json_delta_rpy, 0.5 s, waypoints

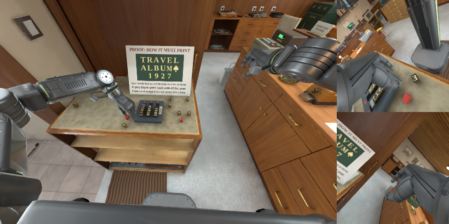R 545 -267 317, 47 0 -88, 88 0 47, 19, tips 12 18 104, 13 61 105, 6 37 63, -9 34 55, -18 33 50. L 477 225 84, -4 0 -100, 45 89 -1, 19, tips 13 -18 105, 13 -61 106, 5 -36 62, -9 -34 55, -19 -34 49. Base. Camera 131 4 538, 65 3 -76, 5 -100 0

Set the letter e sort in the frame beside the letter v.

{"right": {"position": {"x": 0.0, "y": 0.0, "z": -0.3}, "grip": 0.24, "thumb": {"thumb_x": 0.1, "thumb_y": -0.1, "thumb_z": 0.0}, "index": {"index_x": -0.3, "index_y": 0.2, "index_z": -0.1}, "middle": {"middle_x": 0.0, "middle_y": 0.1, "middle_z": 0.1}, "ring": {"ring_x": 0.0, "ring_y": 0.0, "ring_z": 0.1}, "little": {"little_x": 0.7, "little_y": 0.1, "little_z": -0.4}}, "left": {"position": {"x": -22.8, "y": 29.0, "z": -19.3}, "rotation": {"roll": -0.4, "pitch": -2.4, "yaw": -8.8}, "thumb": {"thumb_x": 0.1, "thumb_y": 0.2, "thumb_z": 0.0}, "index": {"index_x": -0.1, "index_y": 0.2, "index_z": 0.0}, "middle": {"middle_x": -0.4, "middle_y": -0.3, "middle_z": -0.4}, "ring": {"ring_x": 0.0, "ring_y": 0.0, "ring_z": -0.6}, "little": {"little_x": 0.1, "little_y": 0.0, "little_z": 0.1}}, "base": {"forward": 0.0, "left": 0.1, "turn_left": 0.0}}
